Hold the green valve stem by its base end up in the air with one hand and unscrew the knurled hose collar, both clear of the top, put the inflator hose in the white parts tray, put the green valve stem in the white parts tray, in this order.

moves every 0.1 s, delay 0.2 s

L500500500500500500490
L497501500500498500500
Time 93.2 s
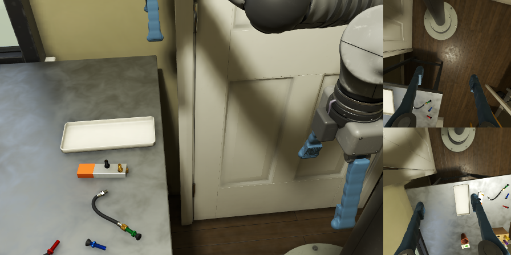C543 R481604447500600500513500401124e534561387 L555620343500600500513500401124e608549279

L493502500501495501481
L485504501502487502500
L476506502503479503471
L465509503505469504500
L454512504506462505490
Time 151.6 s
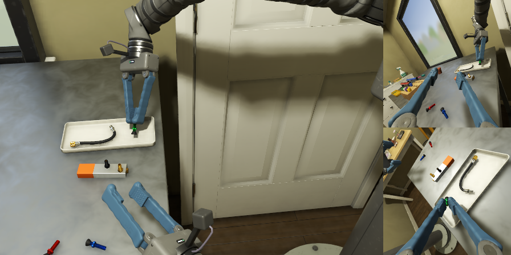C543 R467660424492572431424541551006e517562420 L470637355436492576558560555050e595634311

hold
hold
R500500500500500501518
hold
hold
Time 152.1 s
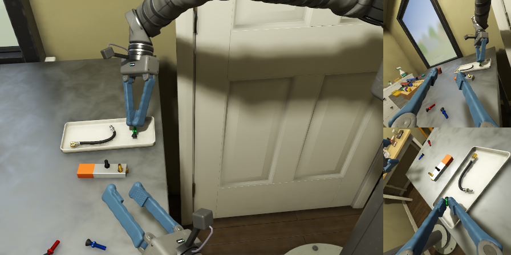C543 R467660424492572431424540551006e517562420 L470637355436492576558560555050e595634312

hold
hold
hold
R500496501
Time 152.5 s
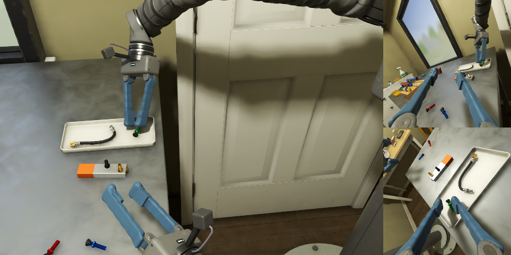C543 R467660423491572431424540551024e517562420 L470637355436492577558560555050e595634312

R500488503
R502474505
R506457506
R513443506500500499504
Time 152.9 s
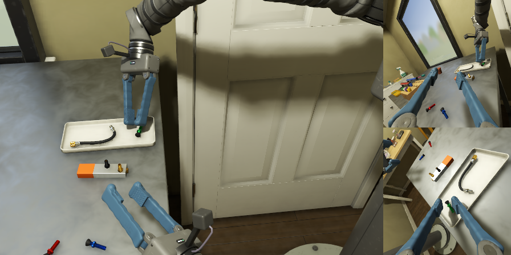C543 R467657424491572431424540551024e518560420 L470637356436492577558560555050e595634312

R522435505
R529437503500499499509
R532444500
R530457499500499500506
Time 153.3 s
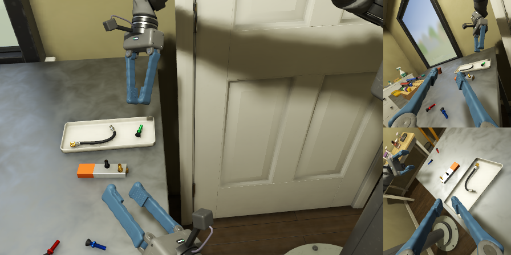C543 R471641426491572431424540551025e522549420 L470637355436492577558560555050e595634312

R524469498
R516481498
R508490499499499499500
hold
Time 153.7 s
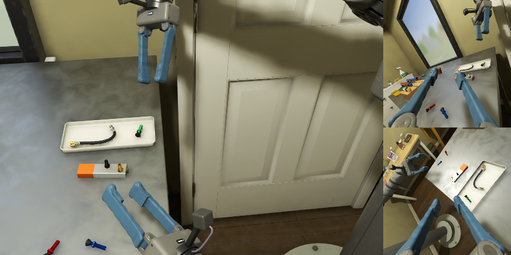C543 R481627426491572432424539551037e531534417 L470637355436492577558560555050e595634312

hold
hold
hold
hold
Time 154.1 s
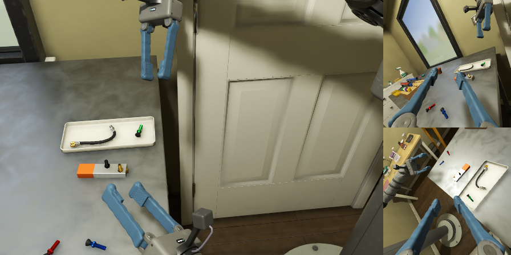C543 R482625425492572431423540550037e532532418 L470637356436492577558560555050e595634312

hold
hold
hold
hold
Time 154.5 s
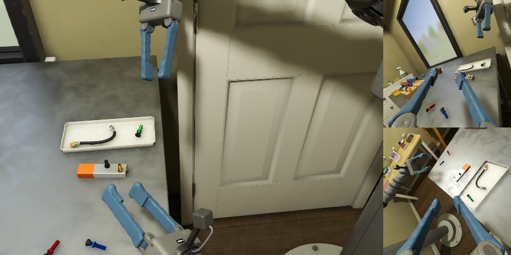C543 R482625425492572431423540550037e532532418 L470637355436492577558560555050e595634312

hold
hold
hold
hold
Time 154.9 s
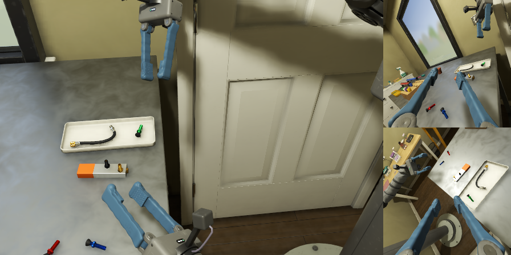C543 R482625425492572431423540550037e532532418 L470637355436492576558560555050e595634312

done
